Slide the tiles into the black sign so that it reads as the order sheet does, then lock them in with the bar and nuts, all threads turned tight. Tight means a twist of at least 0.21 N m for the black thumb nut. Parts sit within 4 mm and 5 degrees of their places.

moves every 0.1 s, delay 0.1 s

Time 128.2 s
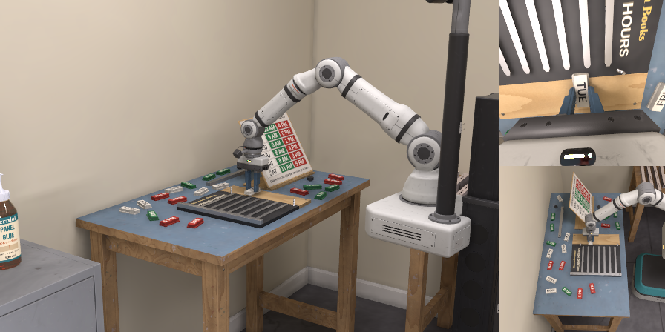C514 R502665809500600500418500557023e567552771

R503505497501500499500
R502506496
R499504496
R498503497
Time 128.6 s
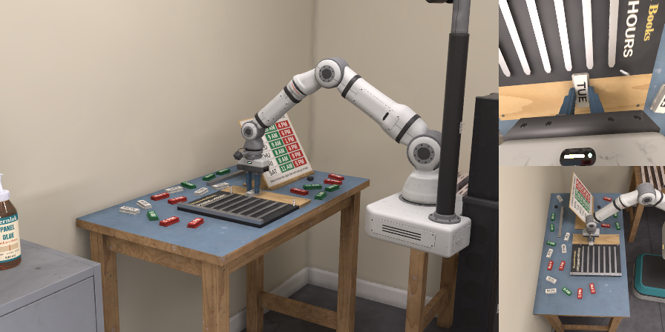C514 R503666808501600501418500557023e567552770

R498502496
R496502493
R493502490
R491502486
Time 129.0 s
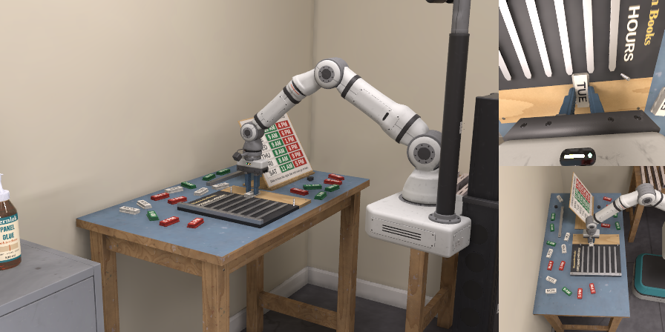C514 R501667806501600501418500557023e566553769

R489501484499500500500
R488501481
R488501480
R488501480
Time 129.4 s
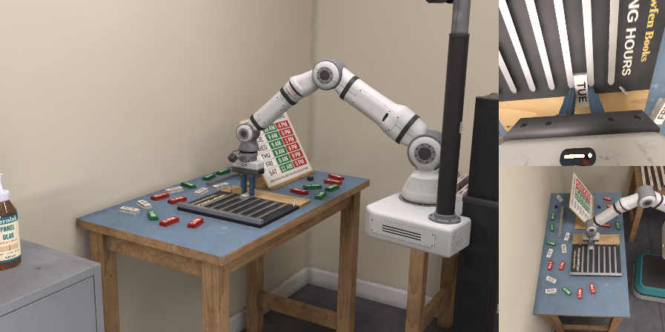C514 R497667800501600500418500557023e564553767

R488500482
R490500485
R492500487
R496500492
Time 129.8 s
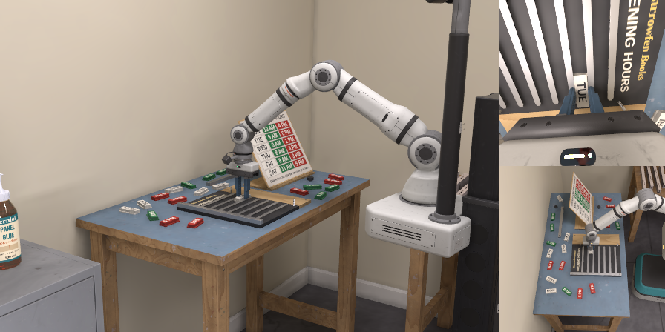C514 R493667793501600500418501557023e561554763

hold
hold
R500501500499500500510
R500501500499500500506
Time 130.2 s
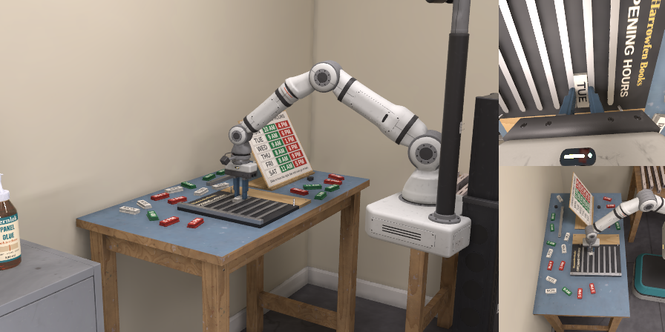C514 R492667792501600500418500557023e561555762

hold
hold
R500498500
R501490500
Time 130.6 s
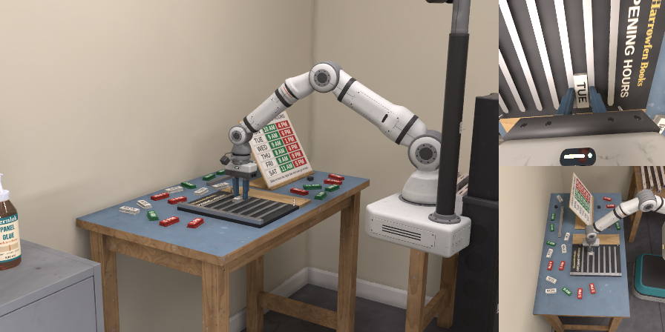C514 R492667792501600499418501557029e561555762

R505482501
R521479506500498500500
R540484511500497500500
R555490516500496500500
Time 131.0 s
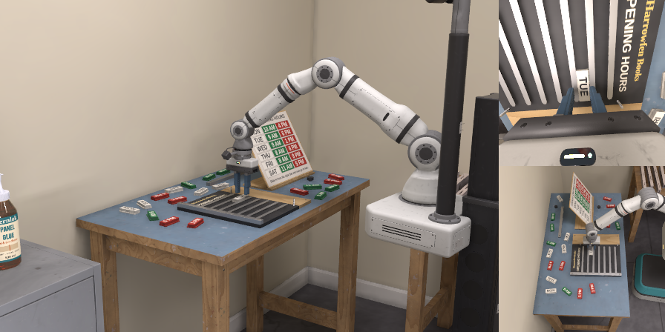C514 R495662792501600499417501556029e564550762

R562496517500496500500
R564499518500496500500
R564500518501496500500
R564499518501495499500
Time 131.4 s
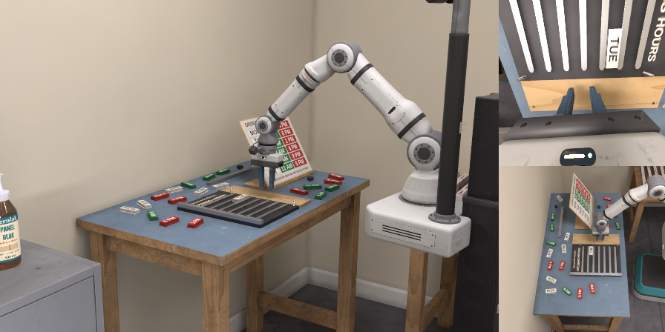C514 R518659798500600499414500551029e577538764

R564499517500495499500
R563500518500496499500
R562500518500496500500
R555500515500496500500
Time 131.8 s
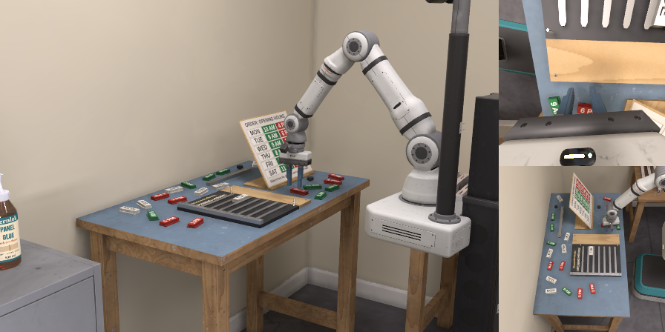C514 R547659806500600500411500545029e594528768

R547501513500497499500
R534502509501498499500
R522504506501498499500
R510502503
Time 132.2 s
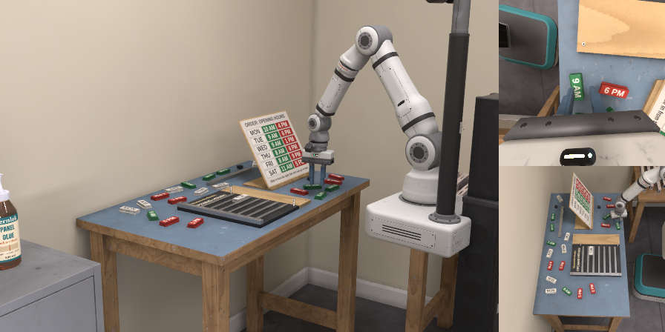C514 R564660810500600500409500541029e601526770

R503501502
hold
hold
R500504499500500500511
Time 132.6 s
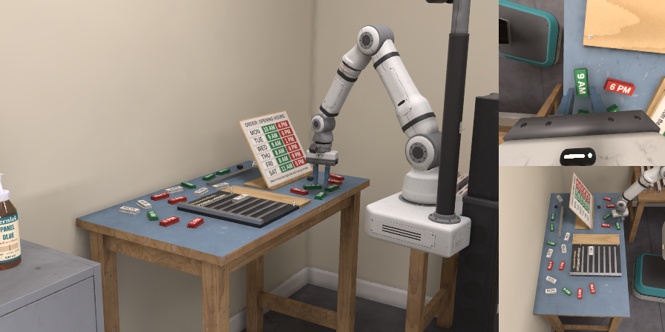C514 R566660811500600500409500541029e601526771

R500508499
R500512499
R500514500
R500515500
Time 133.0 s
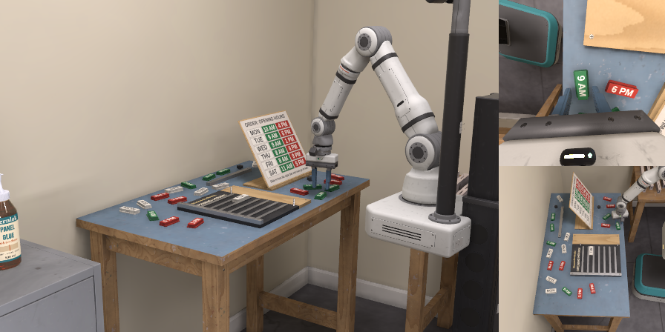C514 R566665811500600500409500541040e599528773

R500513500
R500510500
R500507500
hold
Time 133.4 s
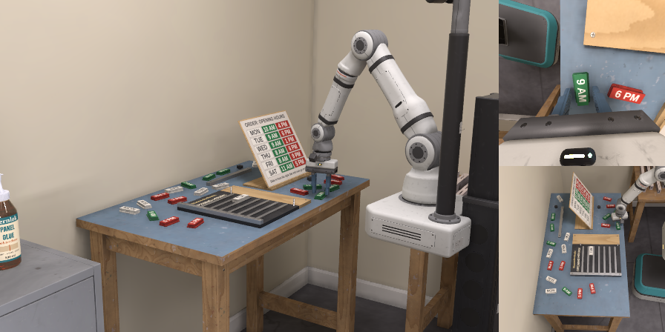C514 R566669811500600500409500541040e597530775

hold
hold
R500500500500500500460
hold
hold
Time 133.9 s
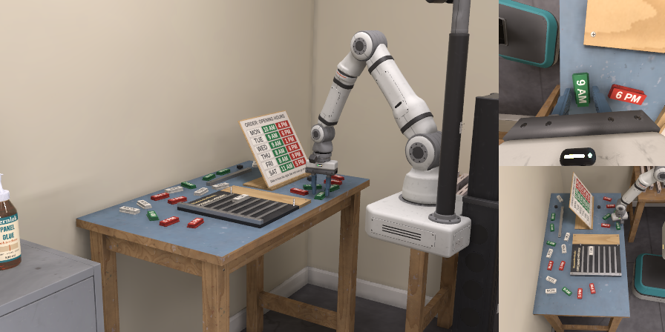C514 R566669811500600500409500541036e597531776

hold
hold
hold
R500498500
R500489499
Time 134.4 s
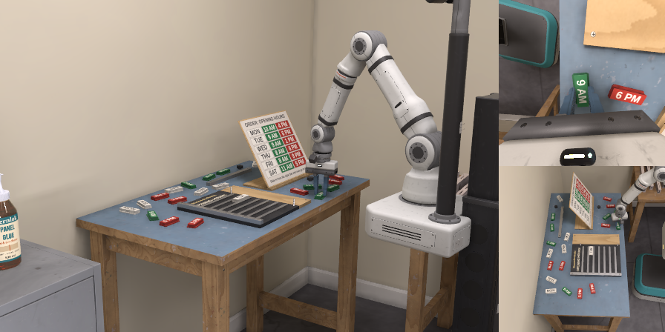C514 R566669811500600500409500541023e597531776

R497478499500501500500
R482470499500502500500
R464469499500504500500
R446479498500504500500
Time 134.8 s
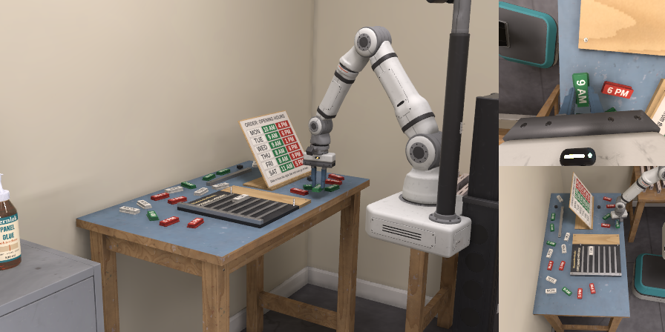C514 R561660811500600500409500542023e599527772

R435492497499505500500
R430500496499505500500
R429501497500505501500
R430500496500505501500
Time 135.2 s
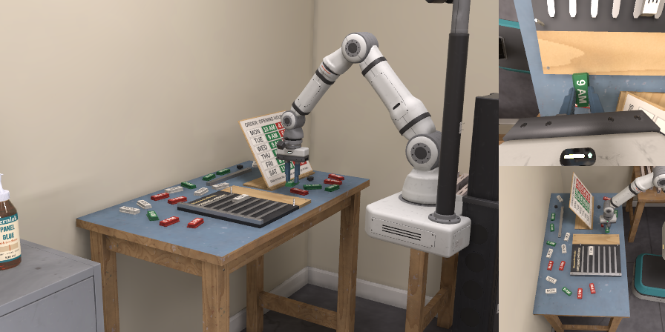C514 R532657810501600500413501549023e585534769

R431501497500505501500
R439507497500505501500
R451513498500504501500
R470517499500503501500
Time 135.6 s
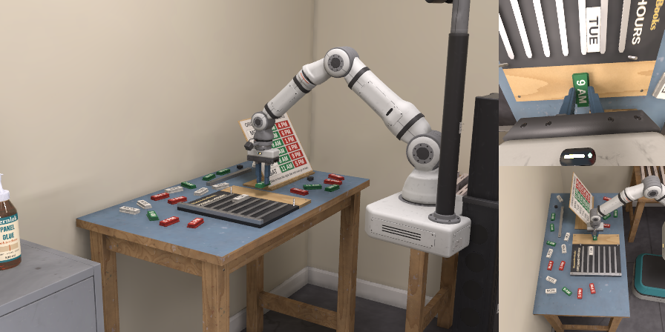C514 R510659809501600500416501555023e574543770

R485518500
R496512500
hold
R501500500
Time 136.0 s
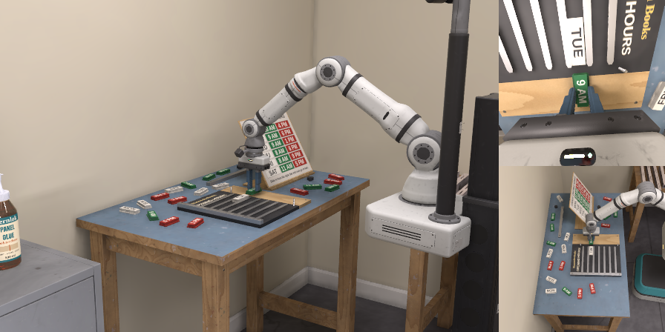C514 R504664809500600500417500556023e568551771

hold
hold
R500503499
R499506498501500499500
R499507498
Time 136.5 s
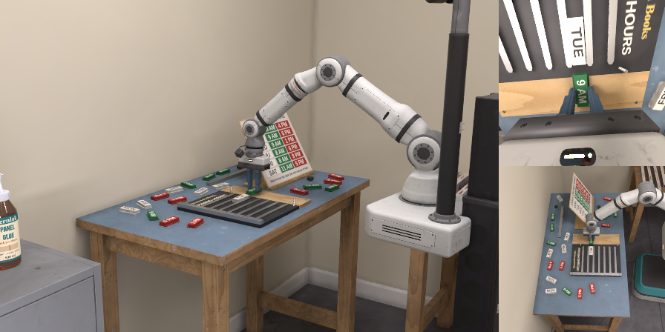C514 R504665809500600500417500556023e567552771

R498505498
R498502496
R496502494
R494502491
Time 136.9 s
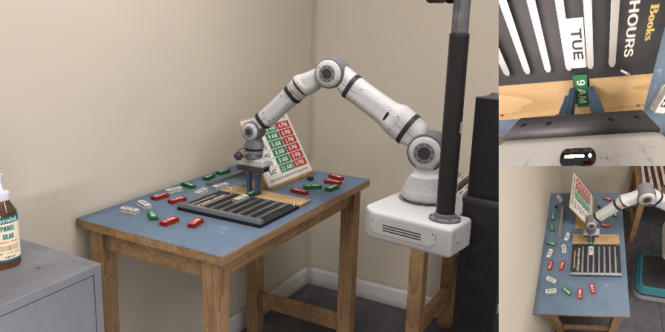C514 R503666808501600501417500556023e567552770

R493502489
R491502485
R490502483499500500500
R488501481
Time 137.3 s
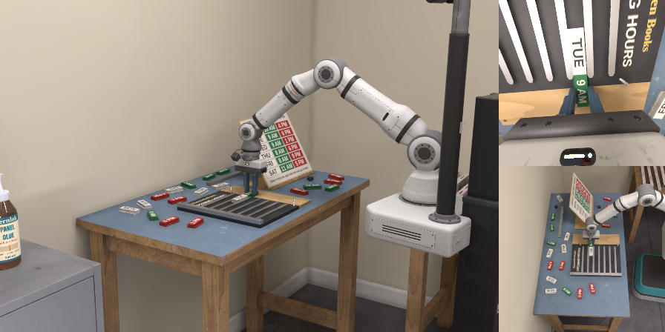C514 R499666803501600501417500556023e565553767

R488501480
R488501480499500500500
R488501481
R490501484
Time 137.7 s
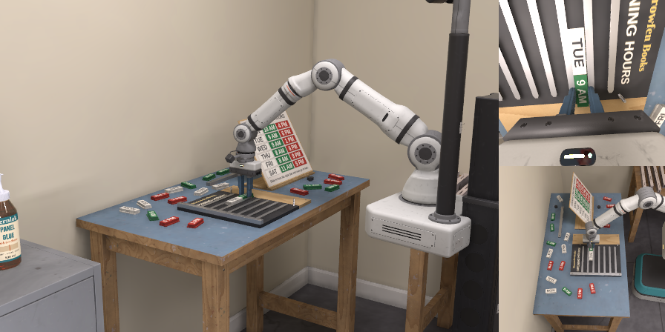C514 R495666797501600500417500556023e563554764

R492501487
R496501492
hold
hold
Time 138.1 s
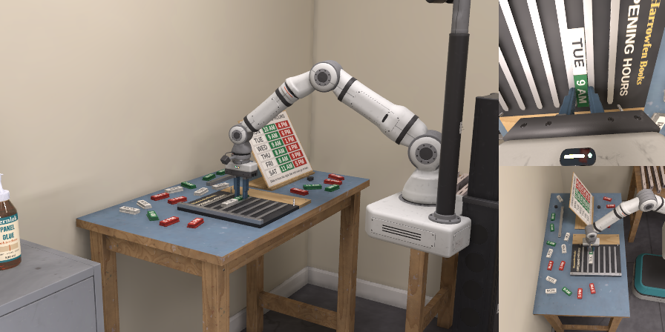C514 R492666792501600500417500556023e561554762

hold
R500501499499500500510
R500501499499500500506
hold
hold
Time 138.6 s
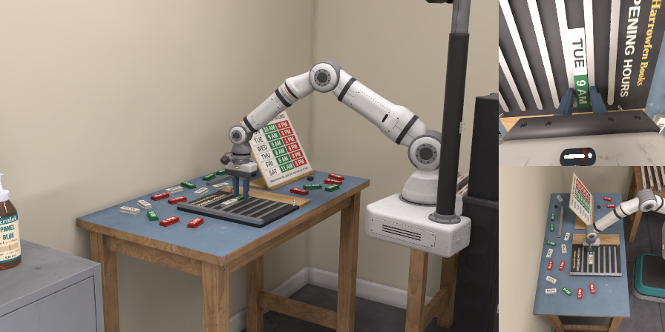C514 R492667792501600500417501556029e561555762

R501494500
R501485501
R511480507500492500500
R528482517500479500500
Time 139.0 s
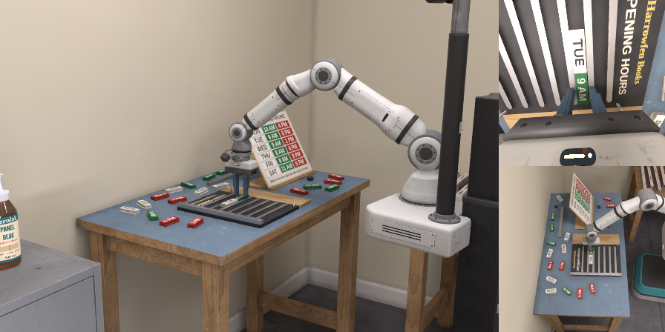C514 R493662792501600499415501553029e563552762

R544488528500468500500
R553494533500461501500
R557498535500459500500
R558500535501458500500
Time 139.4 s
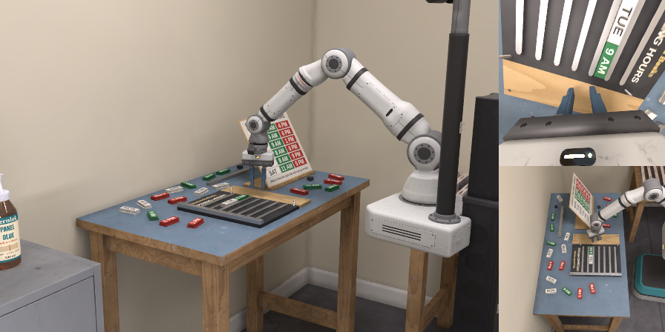C514 R510659802500600499401500513029e571544766

R557500535501458500500
R557500534501458500500
R553500532501461499500
R547500529501465499500
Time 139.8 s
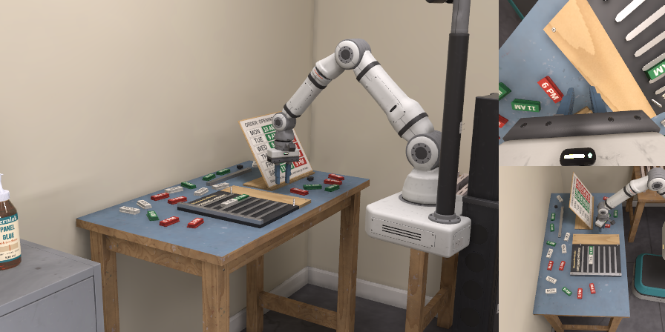C514 R536659818499600500413499451029e586536774

R536501522500473499500
R525503516500481499500
R514503509500489499500
R506502504500495500500
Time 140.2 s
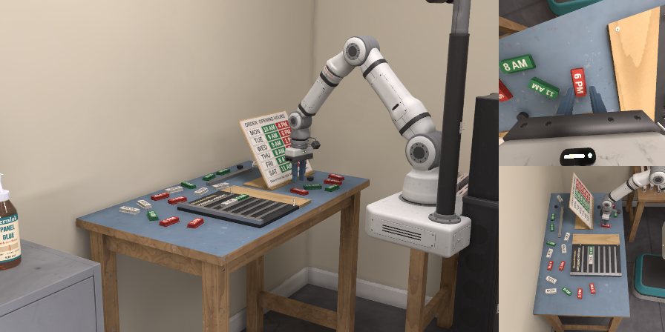C514 R547660824500600500430500429029e591535777

hold
hold
hold
R500504500501500500511
R500508500
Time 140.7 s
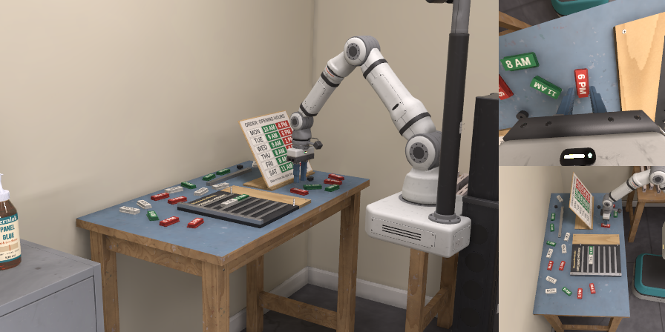C514 R547660825500600500431500427029e592535778

R499513499
R499514499
R500515500
R501513500
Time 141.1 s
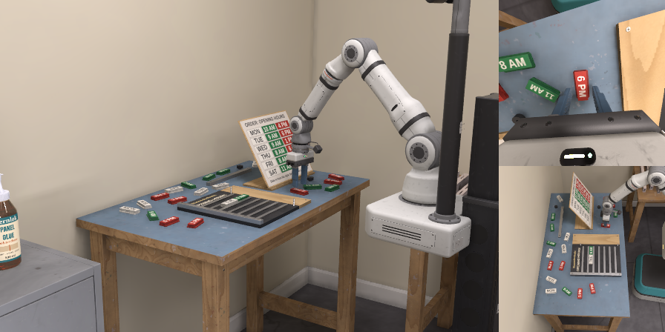C514 R547665824500600500431500427040e590538780

R500510500
R500507500
hold
R500501500
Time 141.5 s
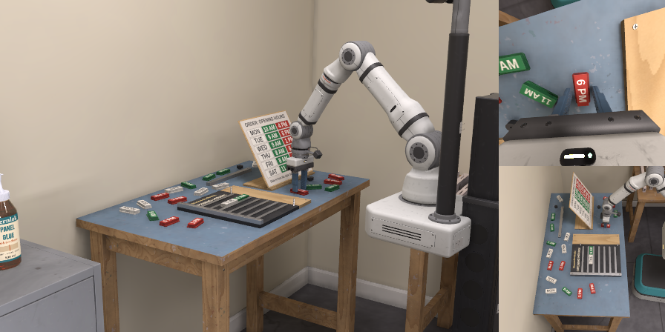C514 R547669825500600500431500427040e588540781

hold
hold
R500500500500500500460
hold
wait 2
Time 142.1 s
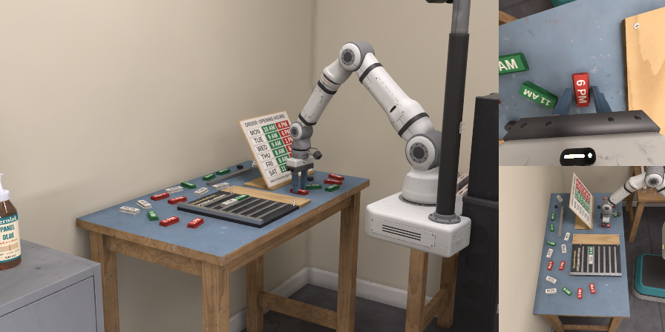C514 R547670825500600500431500427035e588540781

hold
hold
R500493500
R500483499500501500500
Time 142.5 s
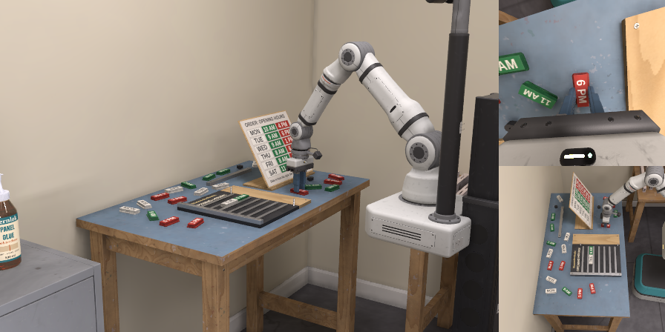C514 R547669825500600500431500427023e589539781

R492473496500511500500
R477468491499527500500
R459473485499541500500
R445486480499548500500
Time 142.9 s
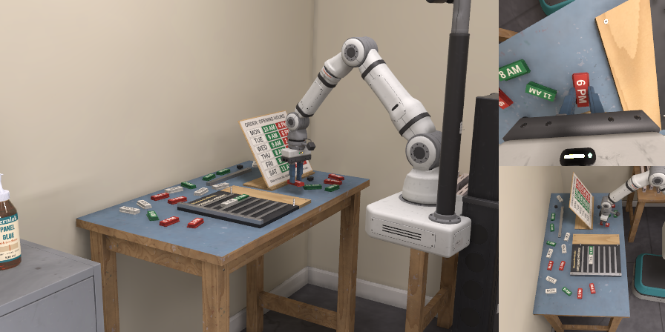C514 R539658822500600500412500453023e588536775

R438497477500551500500
R435501476500552500500
R440504477500549501500
R449510480500543501500
